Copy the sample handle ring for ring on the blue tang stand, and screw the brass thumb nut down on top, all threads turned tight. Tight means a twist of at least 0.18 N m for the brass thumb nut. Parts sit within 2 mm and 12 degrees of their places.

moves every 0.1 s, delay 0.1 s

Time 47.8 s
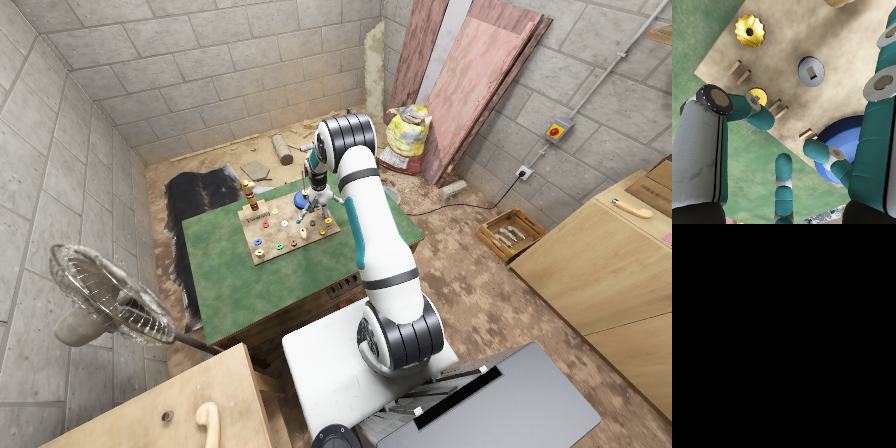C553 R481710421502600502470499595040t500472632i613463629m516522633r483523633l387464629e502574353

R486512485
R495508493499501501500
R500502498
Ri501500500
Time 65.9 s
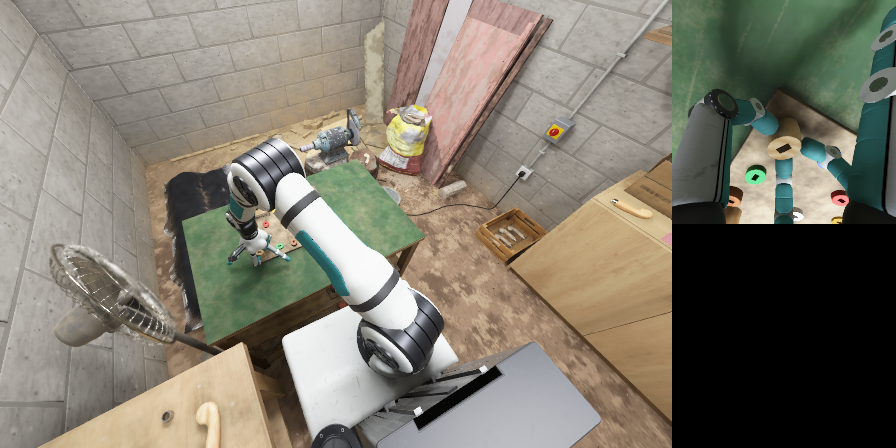C553 R423718373500600500494500600028t500479632i611464631m513518633r487518633l388463629e470574331

Rt500503496i498500502m498497496r502497496l504501503
Rt500507496i494502505m496495496r504495496l507502506
Ri492503506l506502505
R501497500i494502505m497496498r503496498l506502505
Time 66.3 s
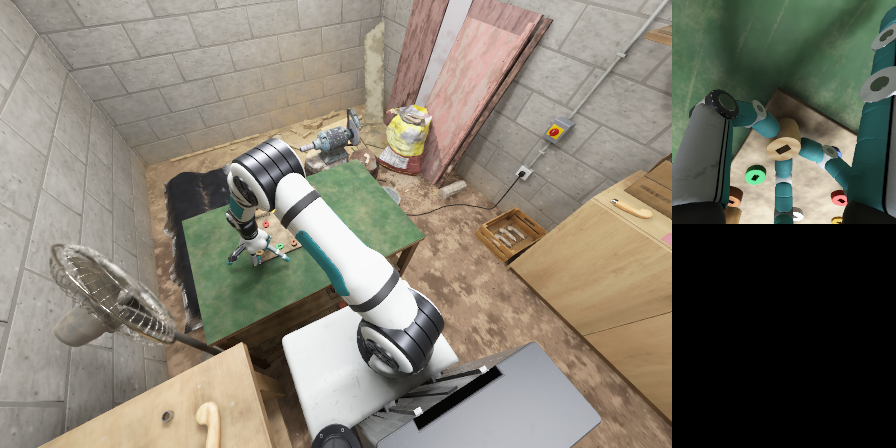C553 R423718373500600500494500600025t500480631i609464633m512517631r488516631l391464633e470574331

R502489501i494502505l506502505
R503479503500501500500i494502504l506502505
R507468510500506500500i496501503l506502504
R512461518500512501500l503501502
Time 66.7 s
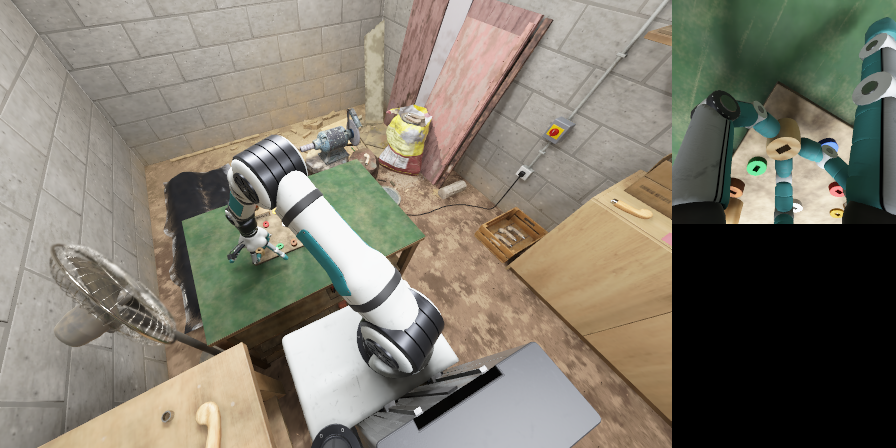C553 R423713374500600500495500600024t500480631i601467639m512517632r488517631l398466638e471571330

R516460524500515501500i497501502
R517463527500517500500i499500500l502501501
R517467529500518499500
R517470529500518499500i499500500l503501502
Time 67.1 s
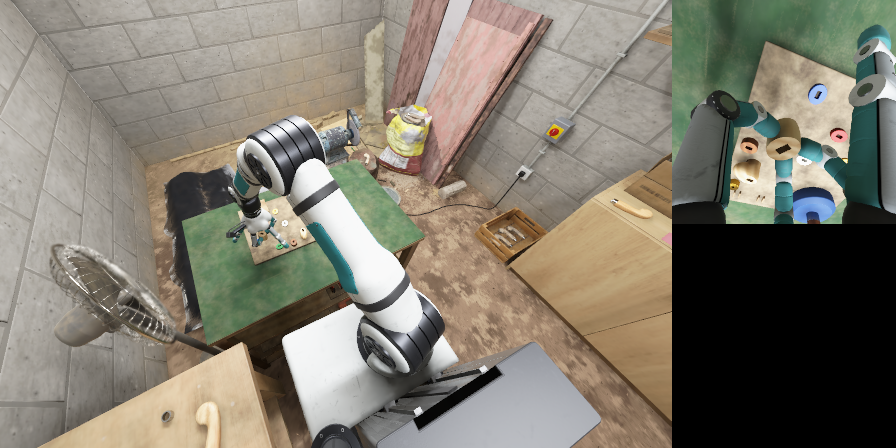C553 R429697383499600500516500599024t500480631i597468642m512517632r488516631l401468641e480562330

R517472528500517500500i496501502l503501502
R518474528500517500500i495502503l503501502
R518475528500518500500i495502503l501501501
R517476528500518500500
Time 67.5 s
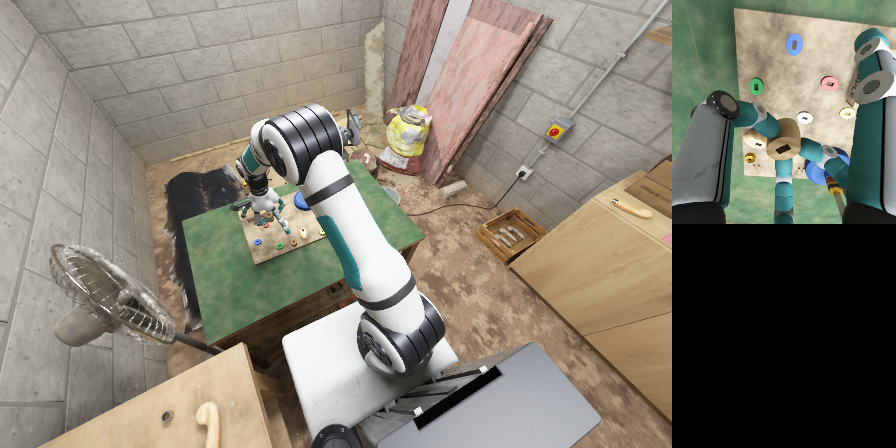C553 R436685396500600500542500591024t500480631i595469642m512517632r488516631l405469643e486559332

R517478528500517500500
R518478529500517500500i498501501l499499499
R519479530500518500500
R519479531500518500500
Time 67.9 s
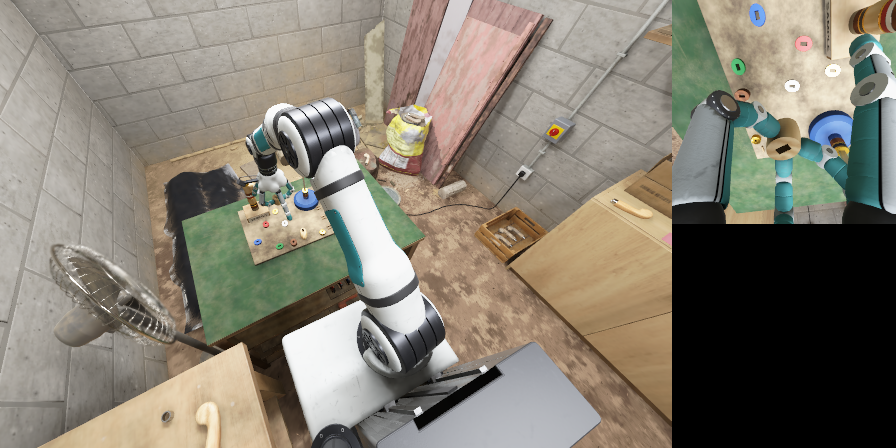C553 R444675409500600500565500576024t500480631i592470644m512517632r488516631l405469643e491559336

R519480532500517500500i499500500l501500500
R520480533500517500500
R521481535501518500500
R523482537501517500500i499500500l503501501
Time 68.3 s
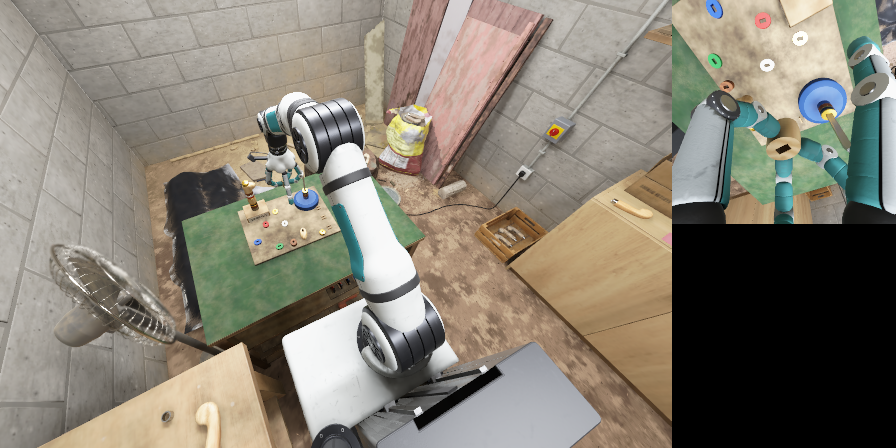C553 R452666423499600499583501556024t500480631i590471645m512517632r488516631l405469643e495562341

R524485539500516500500
R523490538500514500500l504502502
R517500528500509500500
R511507516
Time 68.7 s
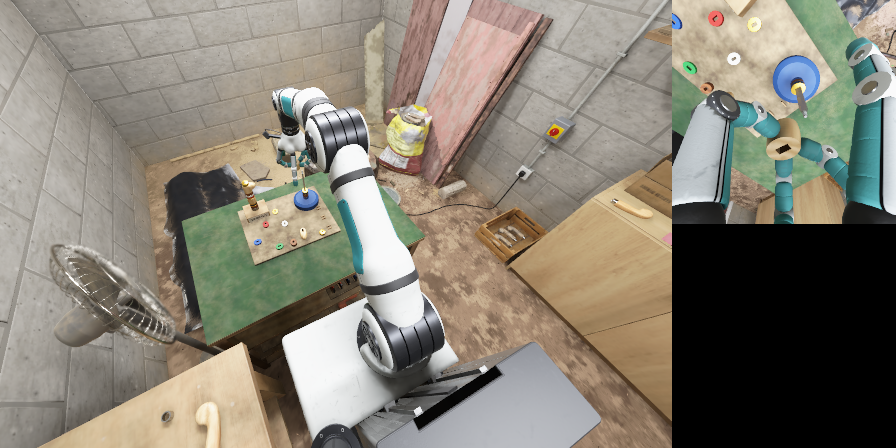C553 R461660440499600500594501534024t500480631i589471645m512517632r488516631l409470644e499570349

R506506506501501499500
R502501501
hold
hold
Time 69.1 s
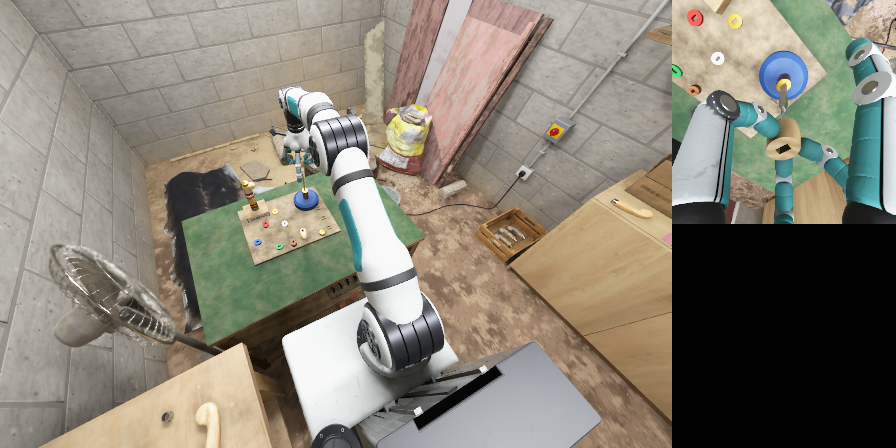C553 R464662444500600500595500531024t500480631i589471645m512517632r488516631l410471645e499574352

R500507499
R500514499500501500500
R501516499
R501513499500501500500
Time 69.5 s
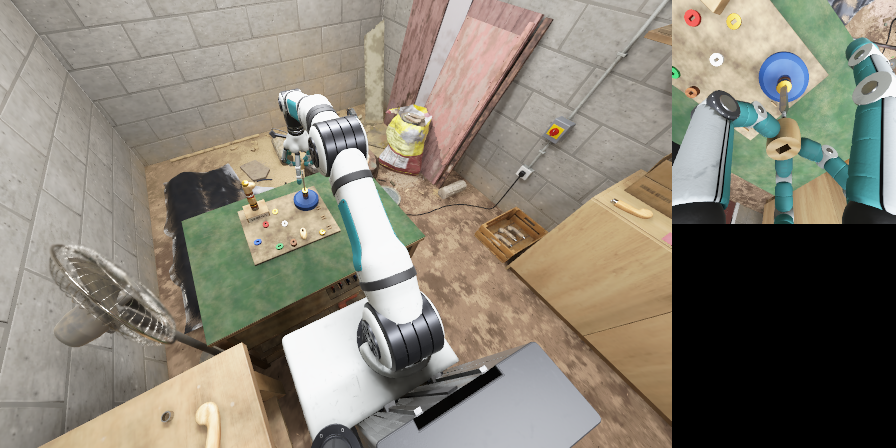C553 R464666444500600500595500530024t500480631i589471645m512517632r488516631l410471645e499576352

R501510499
R501508499
R501508499
R501509499
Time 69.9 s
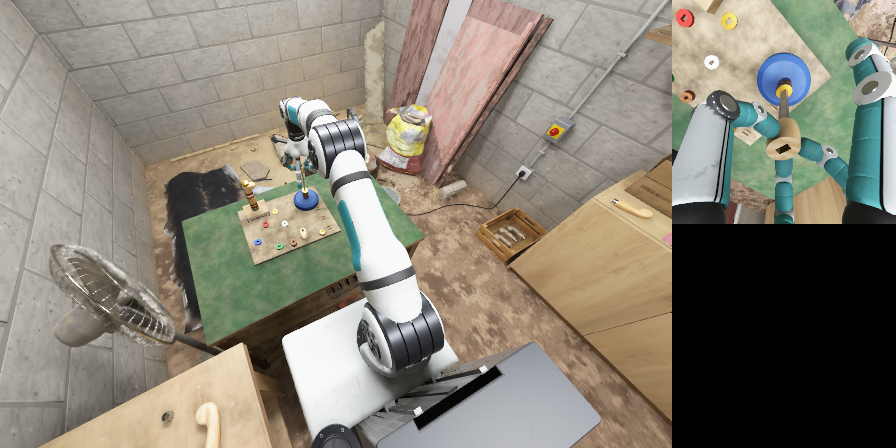C553 R464671444500600500596500529024t500480631i589471645m512517632r488516631l410471645e499578353

R501510499
R501512499
R501520499
R501528499t500504498m498497498r502497498
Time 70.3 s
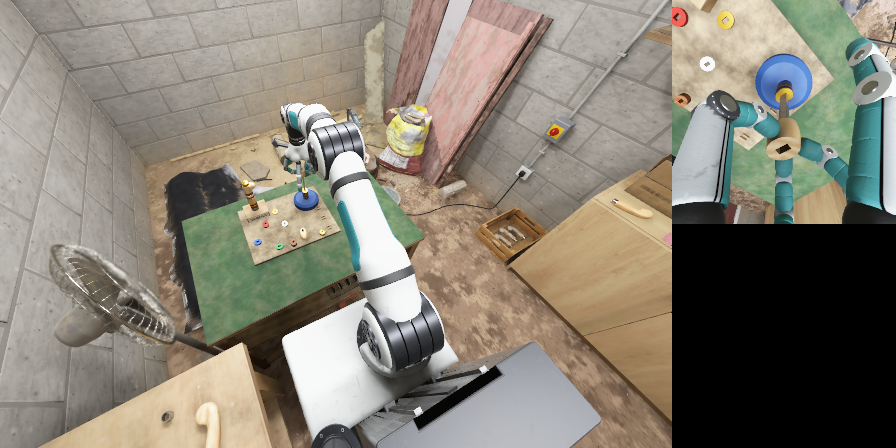C553 R464676444500600500596500529024t500480631i589471645m512517632r488516631l410471645e498580354

R501532499t500501499m499499499r501499499
R501531499t500499500m500501500r500501500
R501524499
R501516499t500499500m501501500r499501500
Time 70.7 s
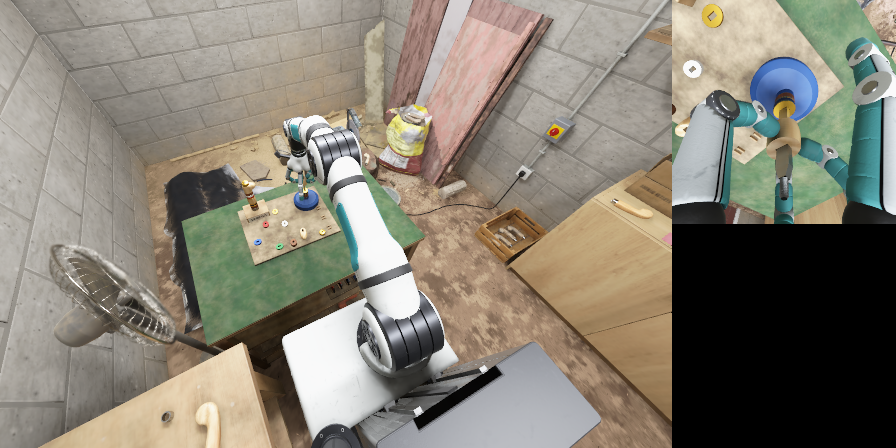C553 R464690444501600500596500529026t500479631i589471645m512517632r488517632l410471645e497586357

R501508499t500499500
Rt500497500m502502500r498502500
Rt500494500i508498496m504505500r496505500l492497496
Ri513496492l487496492
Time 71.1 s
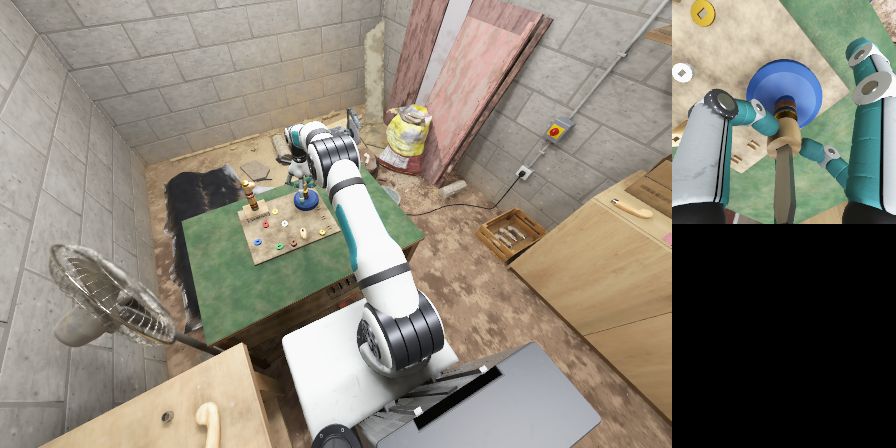C553 R464694444501600500596500529029t500478632i589471645m513518632r487518632l410471645e497589358

Rt500496501i513496492r498503501l487496492
R501497499i513496492m501501501l487496491
R501487499i509497494l489496492
R501474499i508497494l491497493
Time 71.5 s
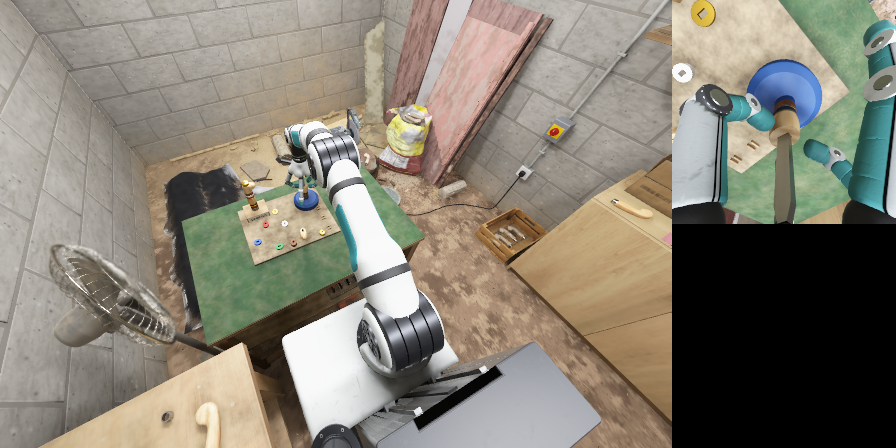C553 R464694444500600500596500529040t500472632i603467637m517523632r484522632l396467637e497589358

R501459499i505498495
R500450500i504499496
R492450503502500501500i504499496
R481458507504500502500i503499498l499500499
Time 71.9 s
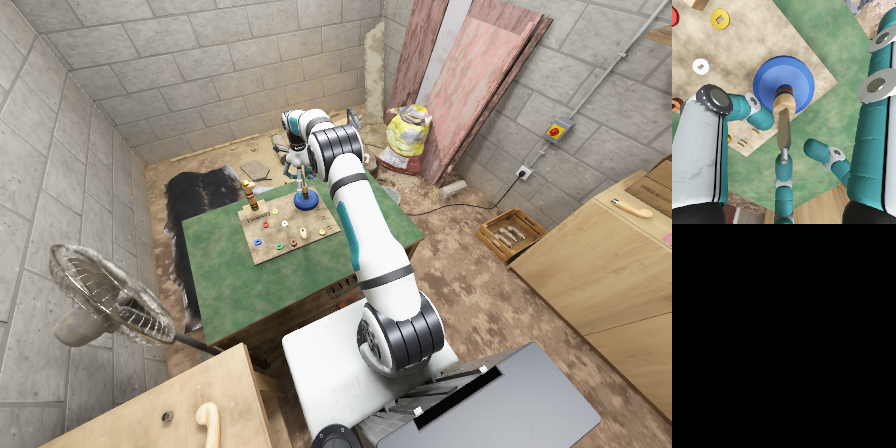C553 R463678445500600500596500529040t500472633i609464632m517523633r484523633l388464630e498580355

R468481512506500503500i502499498
R459506515508500503500i504499496
R458525515509499503500i502499498
R463533514510499504500
